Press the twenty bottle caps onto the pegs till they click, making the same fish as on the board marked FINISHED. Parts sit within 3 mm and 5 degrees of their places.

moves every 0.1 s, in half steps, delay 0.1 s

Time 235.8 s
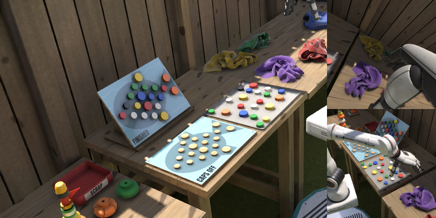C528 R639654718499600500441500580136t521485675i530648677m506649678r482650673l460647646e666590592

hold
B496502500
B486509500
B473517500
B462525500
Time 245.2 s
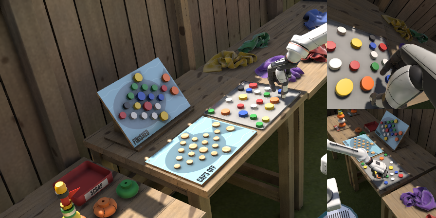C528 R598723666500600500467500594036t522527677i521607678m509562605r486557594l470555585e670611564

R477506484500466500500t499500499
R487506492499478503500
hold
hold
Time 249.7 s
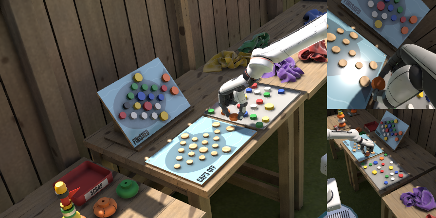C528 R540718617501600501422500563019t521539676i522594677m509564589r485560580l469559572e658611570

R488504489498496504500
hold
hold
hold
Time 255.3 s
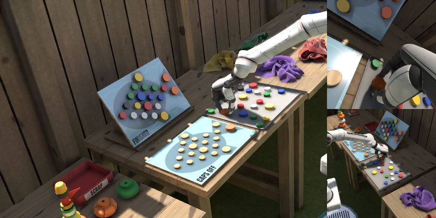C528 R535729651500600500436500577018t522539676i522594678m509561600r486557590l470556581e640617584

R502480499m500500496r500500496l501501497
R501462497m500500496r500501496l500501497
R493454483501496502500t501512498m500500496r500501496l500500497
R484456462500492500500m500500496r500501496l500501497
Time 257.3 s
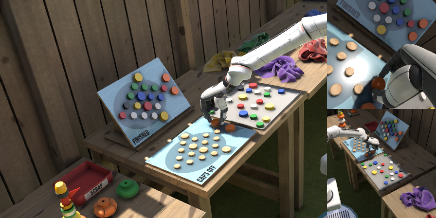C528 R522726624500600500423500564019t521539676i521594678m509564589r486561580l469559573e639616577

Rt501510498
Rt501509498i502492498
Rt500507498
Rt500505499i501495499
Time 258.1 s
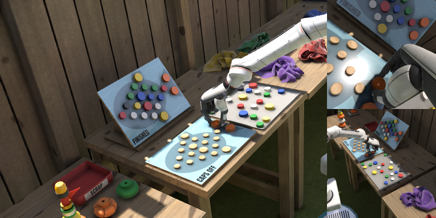C528 R522727624500600500423500564021t521537677i521596678m509564589r486561579l469559572e638616577

Rt500497500i500502500
R503494501t500495500i500505500m500499502r500499502l500499502
R503480501t500494500i500506500m500501506
R505464504t500496500i500504500m500499508r500497508l501497507
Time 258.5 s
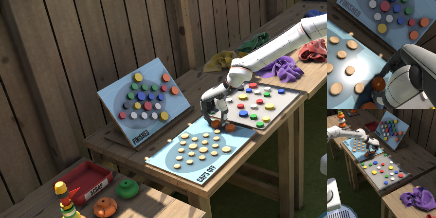C528 R522726624500600500423500564026t521534677i521599678m509563590r486561580l468559573e639616577

R522462522500506500500t500499500i500501500m500500509r500498505l501499504
R542472544500512500500m500501506r500498509l501498508
R560482563500516500500m500500503r500499507l501499506
R568488575500518500500m500500503r500499507
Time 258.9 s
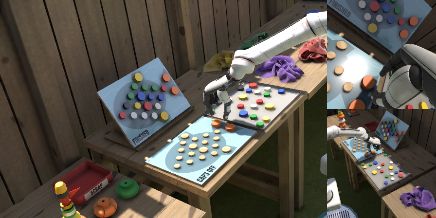C528 R528720631500600500427500568030t521531677i521602678m509563600r486558589l469556580e643615577

R573494579499518498500m500500503
R573500579499518498500m500500503l501500501
R574508581502520499500i500499500m500500503
R569516577502518499500
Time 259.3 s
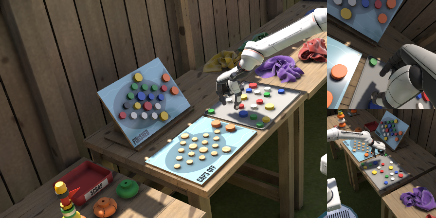C528 R543719648499600499437501578030t521531677i521602678m509563603r486557594l470556584e649613578

R556520561502516499500m500499502
R542520544502512499500
R523514523
R507504507502502499500
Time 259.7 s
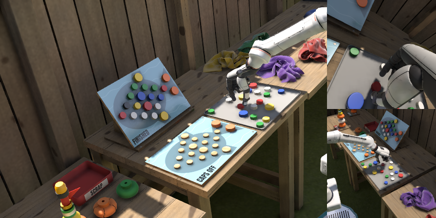C528 R553723660499600499445501584029t521531677i521602678m509562605r486557594l470556584e651613580

hold
R502498499
Rt500503500i500497500
R503502498t500505500i500494500
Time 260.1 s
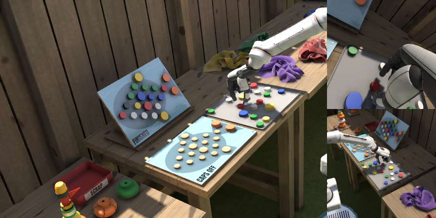C528 R554724660500600500445500584028t521532677i521601678m509562605r486557594l470556584e651613580

R503504498t500501500i500498500
R502508499t501504499i501495499m500500499r500500499
R502510499t500501500i500498500m499500500r499500500
R503510501t500503500i500496500
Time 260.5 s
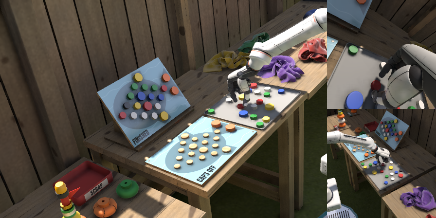C528 R554725660500600500446500584022t521536676i522597678m509562605r486557594l470556584e650614580

R503510501t500506499i500493499m500500497r500500497l500500497
R503514501t500501500i499500500m500501501r501500500l500500501
R502514499t500499500r500500501l500500501
R502508499t500497501
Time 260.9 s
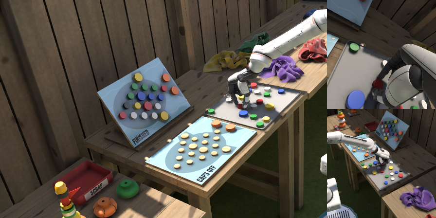C528 R554729660500600500445500584018t521539676i521595678m509562605r486557593l470556584e649614582

Ri500501500m500500501
hold
Ri500501500
hold
Rt500502500i500499500
R500500500t500505500i500496500
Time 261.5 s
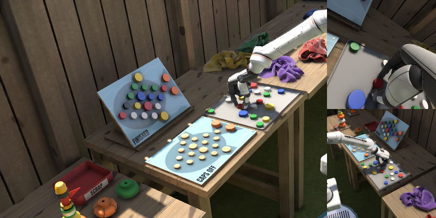C528 R554729660500600500445500584020t521538677i522596678m509562606r486557594l470556585e649614582

R500498500
R500498500t500505500i500495500
Rt500499500i500499500
Rt500504499i500495499m500500499r500500499l501500499
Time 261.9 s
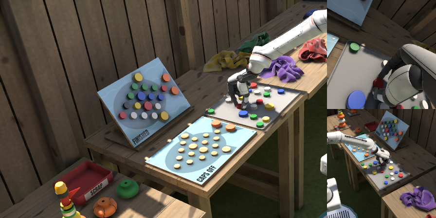C528 R553729660500600500446500584013t521542677i522592678m509562605r486557594l470556585e649614582

Rt501510498i501490498m500499495r500500496l501500496
Rt501513497i501488497
R502496499m500500495r500500496l501501496
R502482499t501512497i502488497m500500495r500500496l501501496
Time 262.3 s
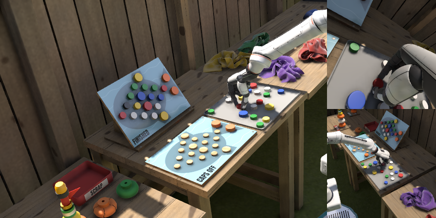C528 R553729660500600500445500584010t522544676i522590678m509561601r486557590l470556581e649614582

R501464497r500500496
R488458479500496500500m500500496r500501496l500501497
R474462455500490500500i501489497m500500496r500501496l500501497
R459470431500484500500
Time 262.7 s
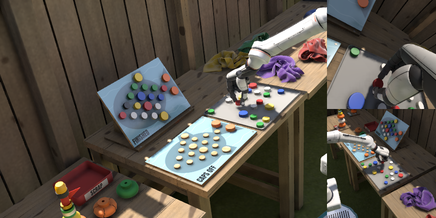C528 R551722657500600500444500583010t522544676i522590678m509561596r486557586l470557577e651613580

R450474418500480500500t501510497i501490497m500500496r500501496l500501497
R444482410500480500500m500501496l500501497
R445488407498480501500t500510498r500501497
R446492409498478501500t500511497m500502498r499502498l500501498
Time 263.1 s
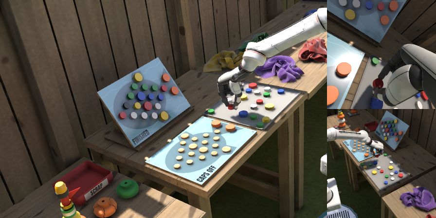C528 R540718639500600501433499574011t522544676i522590678m509562591r486558581l469559573e651613576

R445496412498480501500t500512497i501489497
R444502410497480499500t501512497m500501499r499502499
R446508409497480499500r500502499
R455510426498482501500
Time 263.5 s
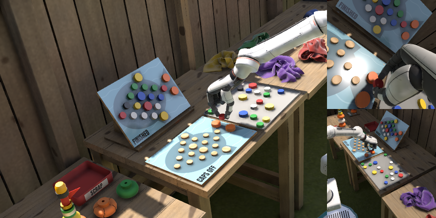C528 R526718618501600501421500562011t521544676i522590678m509564589r486560579l469560572e647614574

R467512445497486502500
R482506469
R495502489
hold
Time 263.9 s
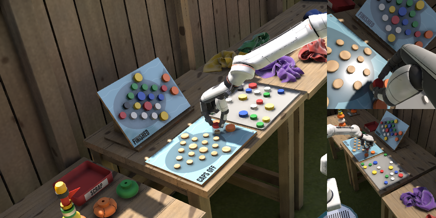C528 R521719610501600500418500557011t521544676i522590678m509564589r486561579l469560572e644614573

hold
R504516502
R504532502
R504536502
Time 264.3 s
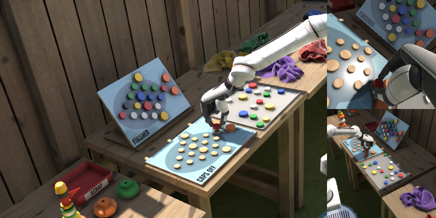C528 R522722610500600499418501557011t521544676i522590678m509564589r486561579l469560572e643614573

R503528501501500502500
R504516499
hold
hold
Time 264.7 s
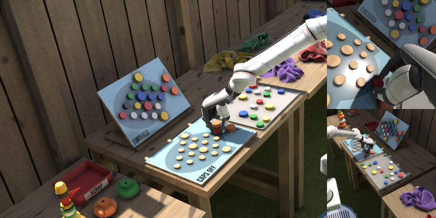C528 R522727610500600500418500557011t521544676i522590678m509564589r486561579l469560572e641615574

Rt501509498i501492498
R503498501t500503499i500497499
Rt500499500i500501500
Rt500498500i500501500
Rt500498500i500502500
R502494499t500498500i500502500
R502480499t500496500i500504500
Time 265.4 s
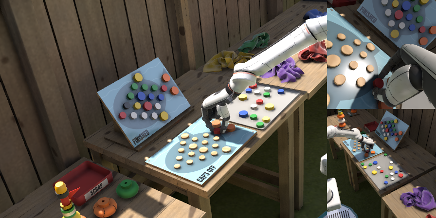C528 R522727610500600500418500557015t521542676i521593678m509564589r486561579l469560572e642615574

R505466504t500496500i500503500m500500503r500499502l500499502
R523466523500506500500m500499508r500498506l501498505
R545478545500514500500t500498500m500499508r500495507l502496506
R561486562500518500500m499500507r500498508l501498507
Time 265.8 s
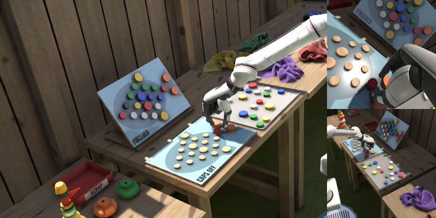C528 R525721613500600500420500559020t521538676i522596678m509563594r486559583l469558575e645614573

R571488573500520500500m499502505
R575490579500522500500m499501505r500500506l500500504
R575494579501524497500m500500503r500500503
R577494578501524497500m500500503r500500503l500500502
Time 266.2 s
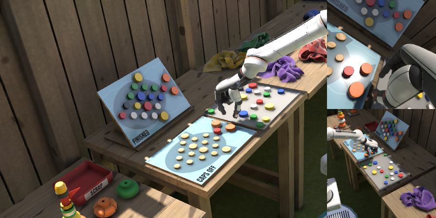C528 R542719631499600499431500573021t521537676i522596678m509563601r486557592l469556582e655612573

R577496578502522499500m500500503r500500502l500500502
R577498578502522499500
R575500579503524498500m500499502
R574502578503524498500m500499502l501500501
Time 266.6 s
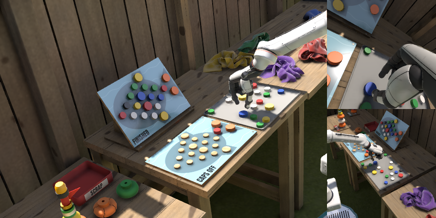C528 R556719646499600499443500582021t521537676i522596678m509563604r486557593l469556584e659611573

R577502578502524499500
R577504578501522497500
R577508578501522497500
R574512578503524498500
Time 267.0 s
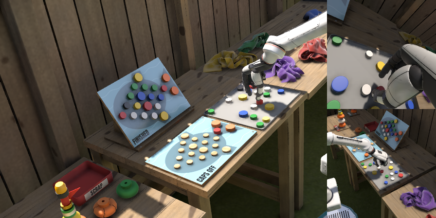C528 R572720662499600499457501590020t521537676i522596678m509562605r486557594l470556584e661611573

R573514576503524498500
R561514562502518499500
R546514546502514499500
R524508525
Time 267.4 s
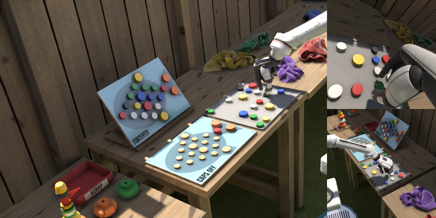C528 R586723677499600499472501596020t521537676i522596678m509562605r486557594l470556584e660612576

R507502507
hold
hold
R502512499
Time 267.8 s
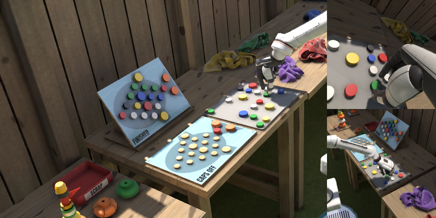C528 R588724679499600500474500596020t521537676i522596678m509562605r486557594l470556584e660612578

R502526499
R502528499
R502518499
hold
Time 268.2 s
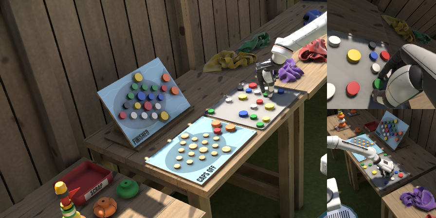C528 R588729679500600500474500596020t521537676i522596678m509562605r486557594l470556584e658612579

hold
hold
Rt501501500i500499500
R501498502t501504500i500496500
hold
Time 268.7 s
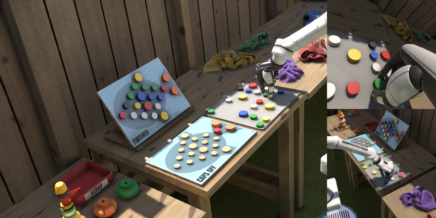C528 R588729679500600500474500596020t521537676i522596678m509562605r486557594l470556584e658612579

Rt500504500i500496500
Rt500503500i500495500
Rt500499500i500499500
Rt500504499i500494498m500500499r500500499l500500499
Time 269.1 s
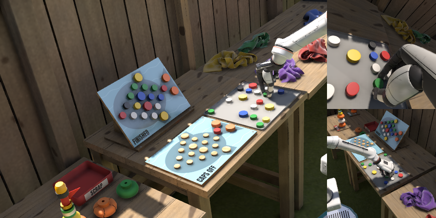C528 R588729679500600500474500596014t522542676i522592678m509562605r486557594l470556584e658612580

R502496499t501510498i501490497m500499495r500500496l500500496
R502480499t501513497i501488497l501500496
R498464497m500500495r500500496l501501496
R477464480500492500500m500500495r500500496l501501496
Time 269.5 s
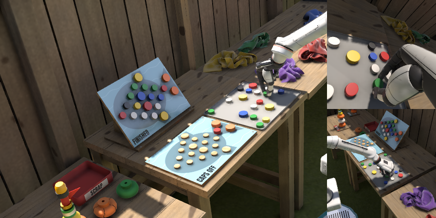C528 R588726679500600500474500596010t522543676i522589677m509561601r486557590l470556581e659612579

R454476461500484500500r500500496
R433480444500478500500m500500496r500501496l500501497
R423480436500476500500m500500496r500501496l500501497
R418484432500474500500
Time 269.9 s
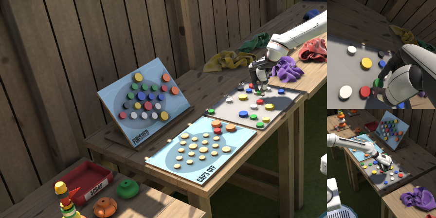C528 R577721670500600501462499592011t522544676i522589678m509562596r486557585l470557577e660611576

R415488432498472501500m500500496r499501496l500501497
R415490432498472501500
R417492431498472501500m500501497r499501497l500501498
R416492429497472502500
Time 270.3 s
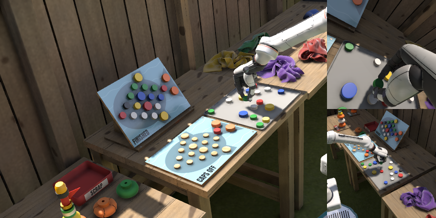C528 R556718654501600501442499581011t522544676i522589678m509562591r486558581l469559573e657612575

R417494431497474502500t500510497m500502498r500502499
R416494433497474502500
R415496432498472501500
R417498431499472503500r499502499
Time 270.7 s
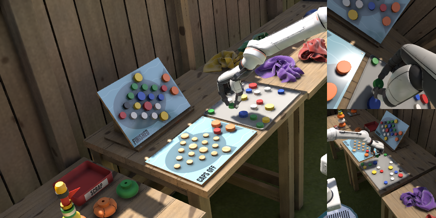C528 R540717641501600501429500570012t521544676i522589678m509564589r486560580l469559573e652613576

R417498431498472504500
R417498431498474504500
R416498433497474502500
R416500433498472501500
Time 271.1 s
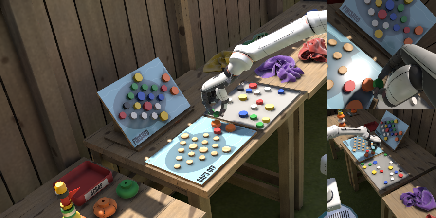C528 R519717624501600501415501552012t521544676i522589678m509564589r485561580l469559573e640616578

R418500432499472503500
R417502431498474504500
R418504432498474504500
R416506433498474504500
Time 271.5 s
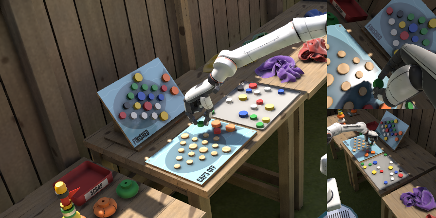C528 R503717612501600501407501537012t521544676i522589678m509564589r485561580l469559573e632619578

R420506436499474503500
R434506445499478503500
R452506460498484504500
R474504479498492504500
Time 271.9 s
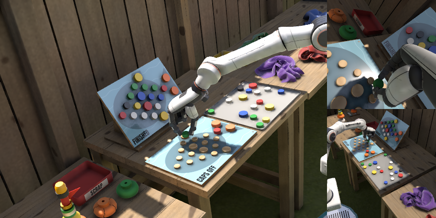C528 R487719599501600501402501520012t521544676i522589678m509564589r485561580l469559573e619626577

hold
R503498501
R503498501498500501500
hold
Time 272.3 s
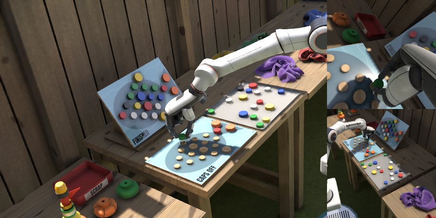C528 R485719597500600501402500517012t521544676i522589678m509564589r485561580l469559573e617628577

R503498501
hold
hold
hold
R503496501
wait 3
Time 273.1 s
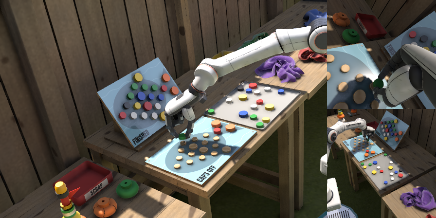C528 R485719597500600500401500517012t521544676i522589678m509564589r485561580l469559573e617628577

R502514499
R502530499
R502536499
R502526499
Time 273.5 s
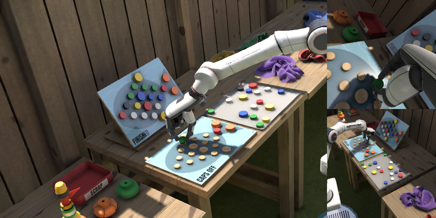C528 R485725597500600500401500517012t521544676i522589678m509564589r485561580l469559573e615629578

R503514501
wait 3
R502498499t500505499i501495499
R502496499t500499500i500499500l500500501
Ri500501500l500500501
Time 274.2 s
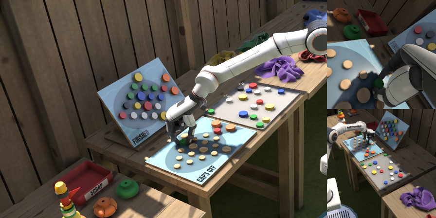C528 R485726597500600500402500517013t521542676i522590678m509564589r485561580l469559573e615629578

Rt500499500i500502500l501500500
Rt500498500i500502500l501500500
R503494501t500497500i500503500
R503478501
R505464504i500502500m500498504r501497504l501498503
R517464525500508500500t501498500i500502500m500498510r500498504l500499505
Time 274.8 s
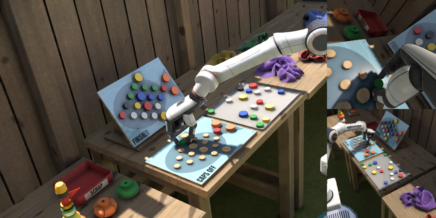C528 R485725597500600500402500517018t521539676i522594678m509564589r485561580l469559573e615629578

R532474551500518500500m500498512r500497509l501497507
R545482574500524500500t500498501r500500506l501499505
R550486582500526500500m499500507r500499504l501500504
R554492587500528500500m499500503r500500503l501500502
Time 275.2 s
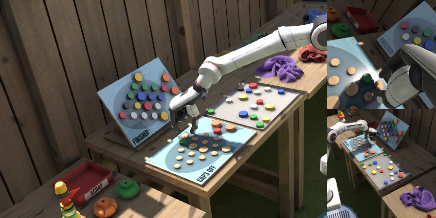C528 R492719609500600500405500530020t521537676i522596678m509561601r486558588l469556580e622625580

R555494588502530499500m499501503r500500503l500500502
R553496590502530499500m500501502r500500503l500500502
R553498590502530499500r500500503l500500502
R552502588502528499500i499500500
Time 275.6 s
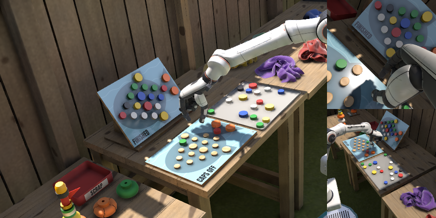C528 R502718626499600499412500548021t521537677i522596678m509562604r486558591l469557583e627622582

R553506590502528499500r500499502l501499501
R553510590502530499500l501499501
R553514585502530499500
R543518567503524498500
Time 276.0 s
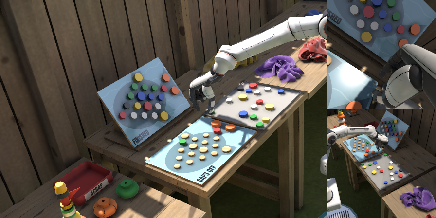C528 R513720645499600499425500566021t521537677i521596678m509562605r486557594l469556584e630622586

R532518551503516498500
R518512527502510499500
hold
R502498499
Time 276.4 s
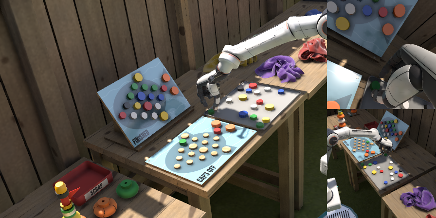C528 R520724656500600499434500576021t521537677i521596678m509562605r486557594l470555585e630622588

hold
hold
hold
hold
R502498499
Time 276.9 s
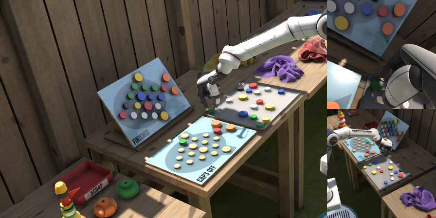C528 R519724656500600500435500576021t521537677i521596678m509562605r486557594l470555585e630622588

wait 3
R502510499
R503520498
R509516492
R514504485
